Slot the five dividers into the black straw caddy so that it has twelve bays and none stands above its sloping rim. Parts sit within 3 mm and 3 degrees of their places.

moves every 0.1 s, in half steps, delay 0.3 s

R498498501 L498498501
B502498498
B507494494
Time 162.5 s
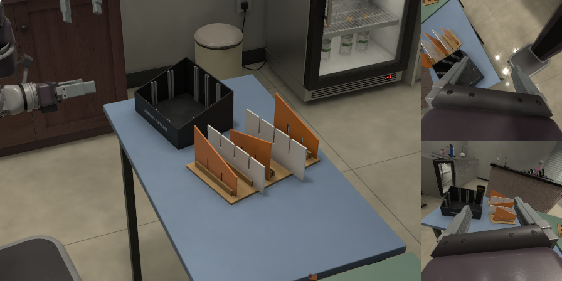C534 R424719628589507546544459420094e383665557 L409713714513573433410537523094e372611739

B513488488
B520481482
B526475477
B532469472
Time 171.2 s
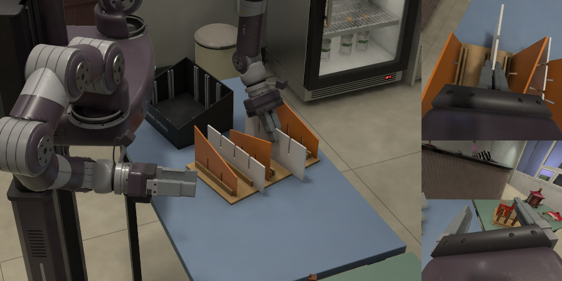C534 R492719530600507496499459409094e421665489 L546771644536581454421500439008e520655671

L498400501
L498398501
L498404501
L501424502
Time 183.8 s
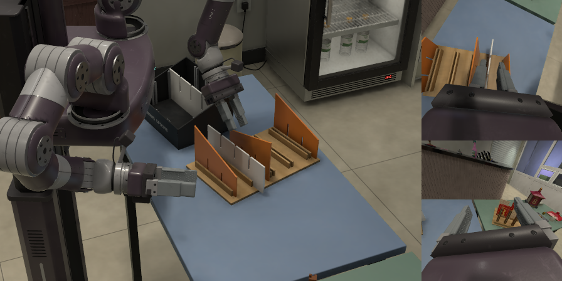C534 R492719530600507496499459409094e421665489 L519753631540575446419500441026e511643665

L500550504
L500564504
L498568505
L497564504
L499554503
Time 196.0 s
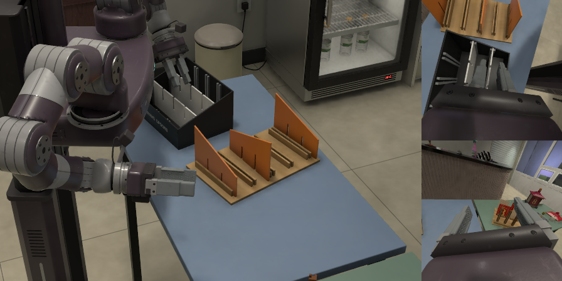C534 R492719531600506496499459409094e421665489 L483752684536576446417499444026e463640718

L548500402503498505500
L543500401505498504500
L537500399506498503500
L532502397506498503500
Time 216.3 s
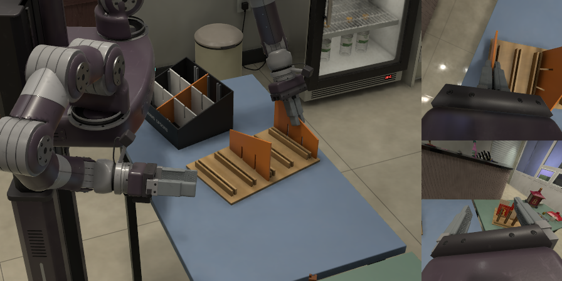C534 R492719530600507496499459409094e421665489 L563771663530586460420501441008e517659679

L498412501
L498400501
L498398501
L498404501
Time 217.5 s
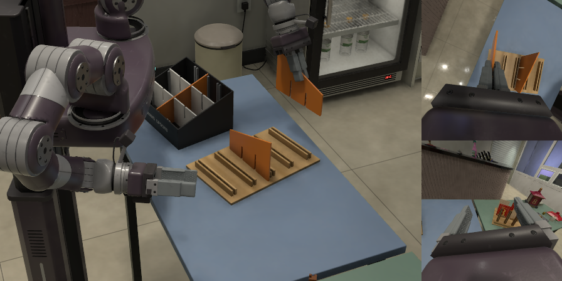C534 R492719530600507496499459409094e421665489 L563736663531586460420501441008e508628676

L484498504500508500500
L470498507500518500500
L452498512500528500500
L435500518501538502500
L416500521499548503500
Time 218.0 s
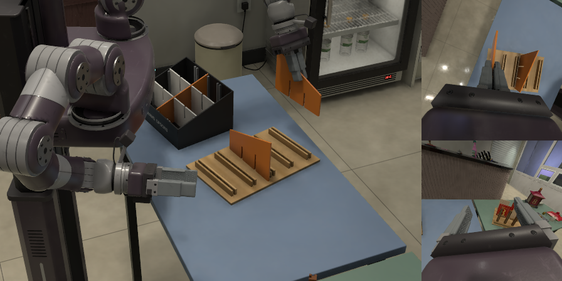C534 R492719530600507496499459409094e421665489 L560736664528586458416501446008e508628677

L403500526499556503500
L393500529500562500500
L390502531501564502500
L390502531499566503500
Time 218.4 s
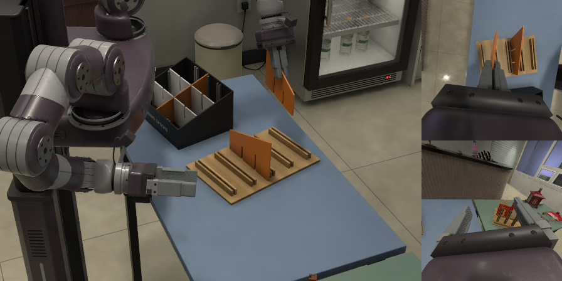C534 R492719530600507496499459409094e421665489 L544736668513587452403501476008e504627683

L390500531499566503500
L391500533501566502500
L392502534501566502500
L393500533501564502500
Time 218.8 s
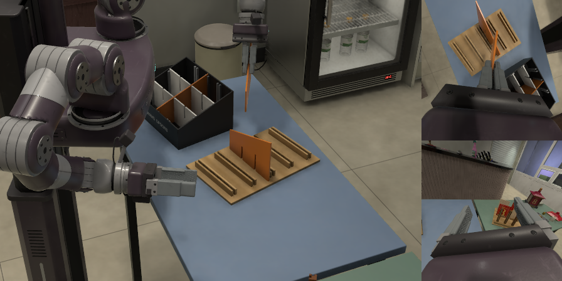C534 R492719531600507496499459409094e421665489 L521736675489587451403501523008e500625688

L398500533501562502500
L412500530501554502500
L427500525501544502500
L447500519503534501500
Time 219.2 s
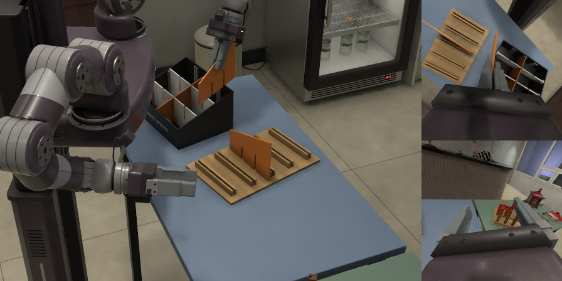C534 R492719531600507496499459409094e421665489 L499737682469587462423501564008e496623691

L462500513503524501500
L479498507501514502500
hold
hold
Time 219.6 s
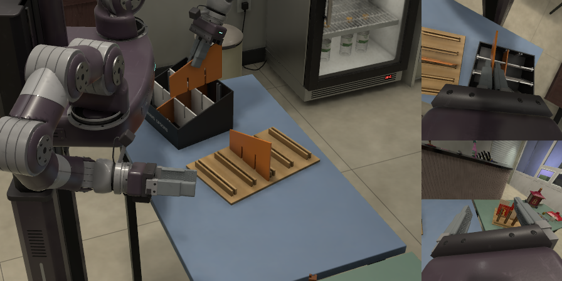C534 R492719531600507496499459409094e421665489 L487737687460587472442500582008e493621691

Le506500508
hold
hold
hold
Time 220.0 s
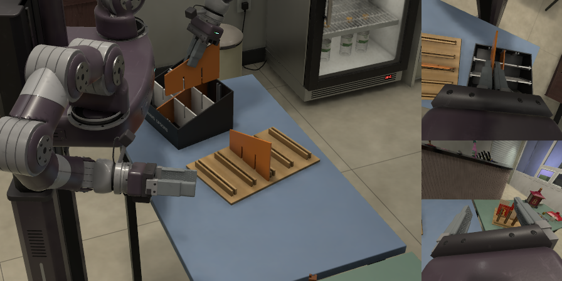C534 R492719530600507496499459409094e421665489 L486737687459587473444499583008e493621691

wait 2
L500502500
L499506498
L499508498
L501508497
L501508497
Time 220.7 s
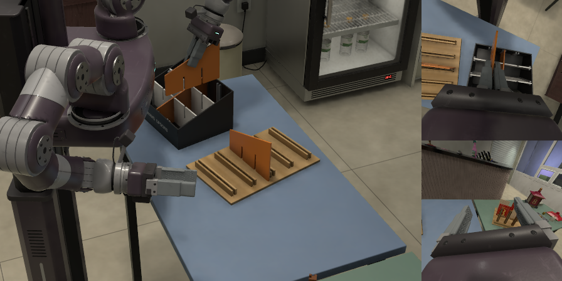C534 R492719531600507496499459409094e421665489 L486738687459587473444499583008e494622691

L500508500
L498510501
L498510501
L500510500
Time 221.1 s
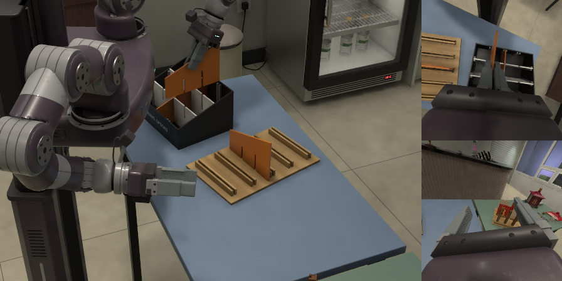C534 R492719531600507496499459409094e421665489 L486740686459587473444499583008e495624692

L501510502
L501510502
L500508500
L500506500
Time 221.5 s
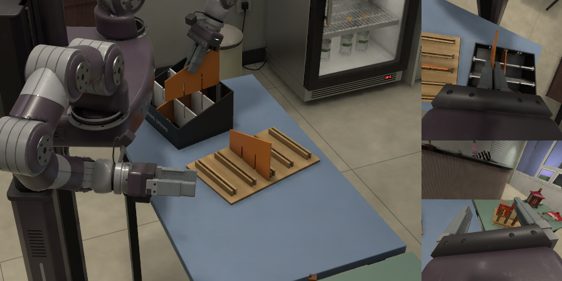C534 R492719531600507496499459409094e421665489 L486742686459587473444499583008e496625692

hold
hold
hold
L500506500
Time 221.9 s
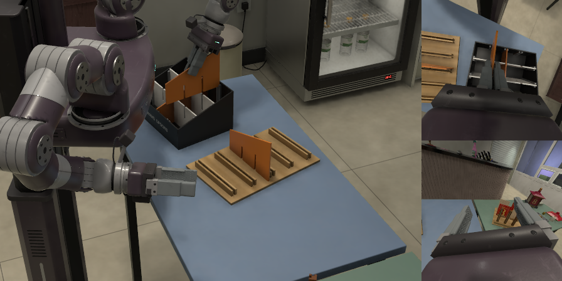C534 R492719531600507496499459409094e421665489 L486744686459587473444499583008e497627693

L500516500
L500526500
L500530500
L500530500
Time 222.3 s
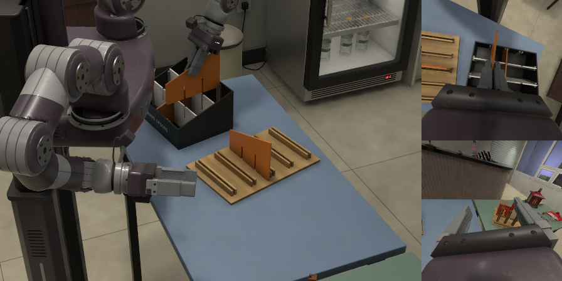C534 R492719530600507496499459409094e421665489 L486745686459587473444499583008e497629694

L500530500
L500526500
L500522500
L500520500
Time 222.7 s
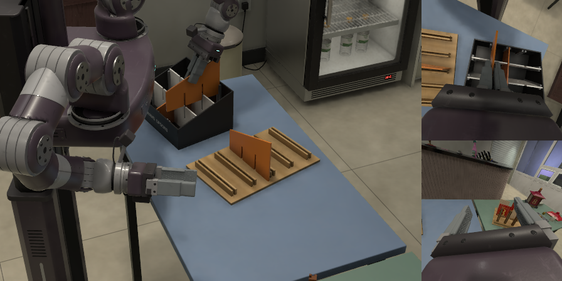C534 R492719531600507496499459409094e421665489 L486752687458587473444499583008e500635695

L500520500
L500522500
L500524500
L500526500
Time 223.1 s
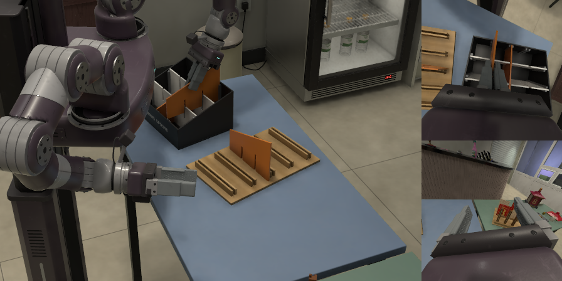C534 R492719531600507496499459409094e421665489 L486757687459587473444499583008e501640697

L500528500
L499530498
L500532500
L500530500
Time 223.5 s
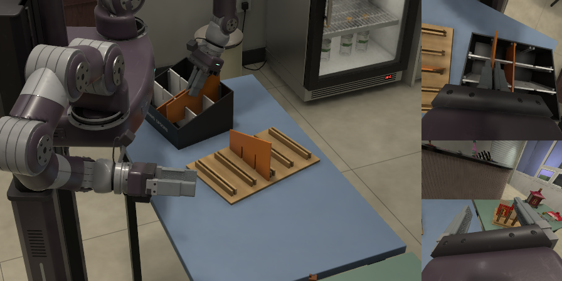C534 R492719531600507496499459409094e421665489 L486762687459587473444499583008e502644697

L500528500
L500520500
L502514499
L500510500
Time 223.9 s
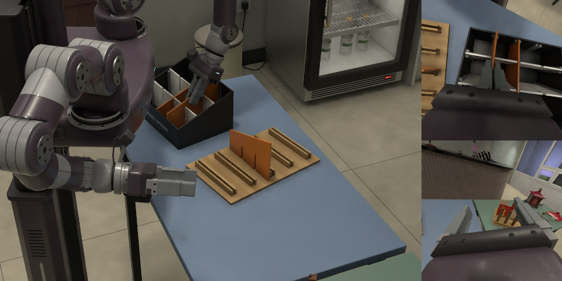C534 R492719531600507496499459409094e421665489 L486770687459587473444499583008e504652699

L499508498
hold
hold
hold
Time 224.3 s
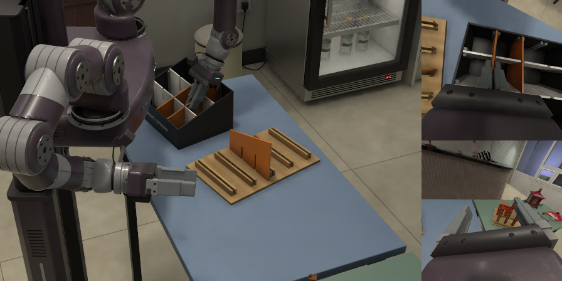C534 R492719531600507496499459409094e421665489 L486773687459587473444499583008e504654699

L500500500
hold
hold
hold
L500498500
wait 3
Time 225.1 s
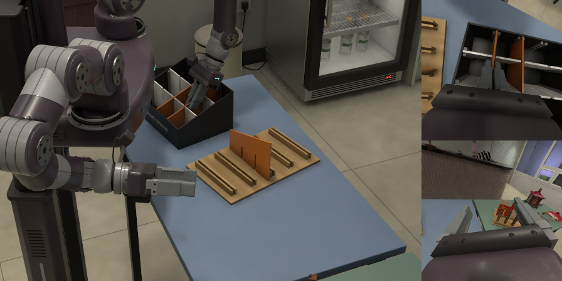C534 R492719531600507496499459409094e421665489 L486773687459587473444499583008e504654699

L500500500500500500518
hold
hold
hold
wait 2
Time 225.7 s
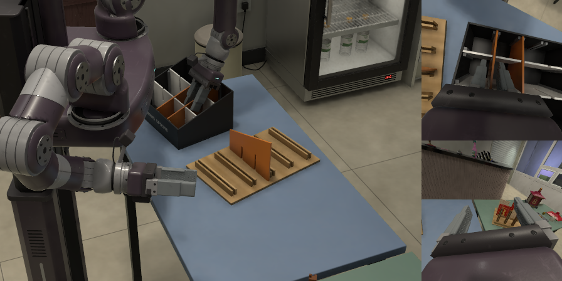C534 R492719530600507496499459409094e421665489 L486773687459587473444499583026e504654699

L500488500
L499474498
L501458497500498500500
L502448495500496500500
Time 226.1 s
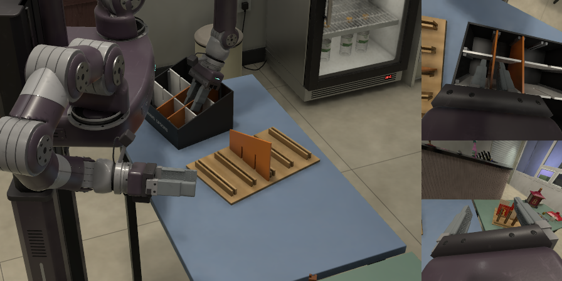C534 R492719531600507496499459409094e421665489 L486772687459587473444499583026e504653699

L509440486498490501500
L516440478497480504500
L525450466496470505500
L535464455496460505500
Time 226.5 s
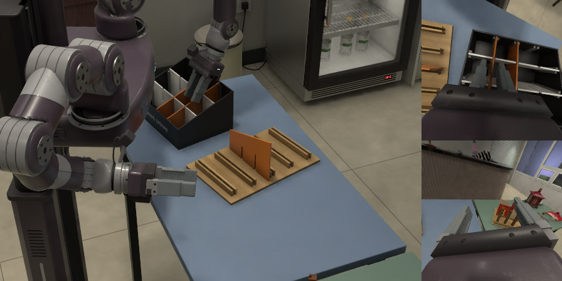C534 R492719531600507496499459409094e421665489 L487763686460587472442499582026e503646698

L544478443493450504500
L552490436491444505500
L555496433491440505500
L557498432490438503500
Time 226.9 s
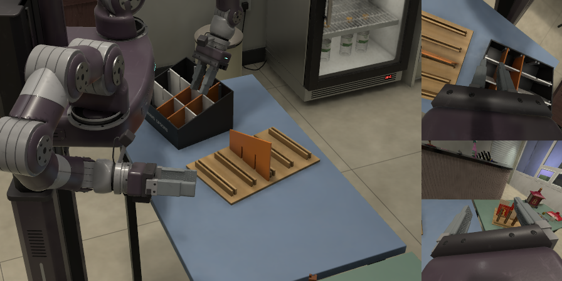C534 R492719530600507496499459409094e421665489 L494753676467585459421499561026e502637693

L558498434491438500500
L559498435490438498500
L559498435490436498500
L561498436490436498500
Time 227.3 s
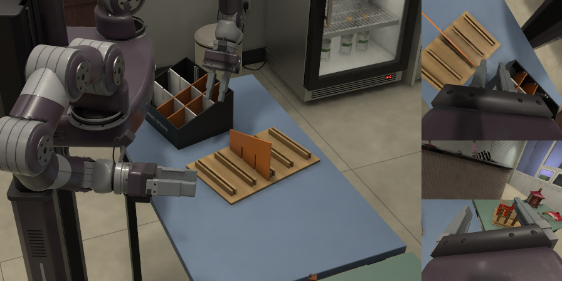C534 R492719531600507496499459409094e421665489 L506753661486582444403499522026e504638689

L559498440492440497500
L556498443491442496500
L549498452493450495500
L539500462495458496500
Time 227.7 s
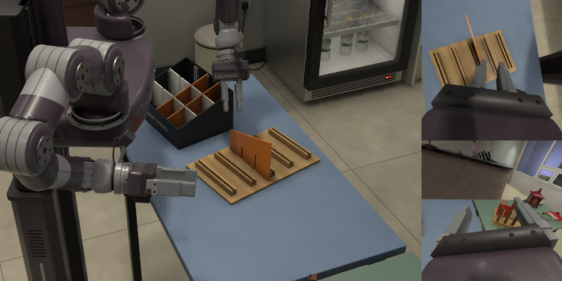C534 R492719530600507496499459409094e421665489 L519753647513578439402499478026e506639682

L529500473496468497500
L520500483496478497500
L511498492498488496500
L504498498499496498500
